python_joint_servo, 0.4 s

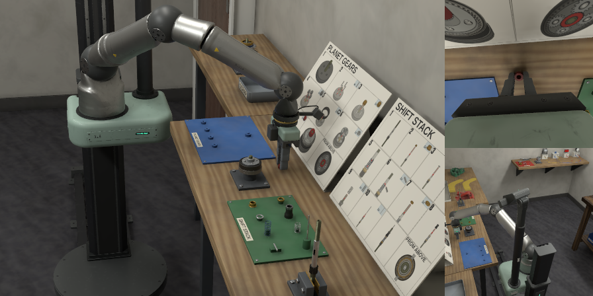R joints -28 54 32 68 -28 65 -31, 503 457 11, 0 0 -100, 100 2 0, 18. Torso joints 516. Base. Camera 2030 -78 865, -87 21 -45, 22 98 3
arm.servo_j([-0.487, 0.943, 0.550, 1.192, -0.485, 1.134, -0.535])
arm.gripper.move(0.018)
torso.move(0.516)
base.move(0.000, 0.000, 0.000)

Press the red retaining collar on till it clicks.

arm.servo_j([-0.454, 0.862, 0.572, 1.161, -0.448, 1.238, -0.580])
arm.gripper.move(0.000)
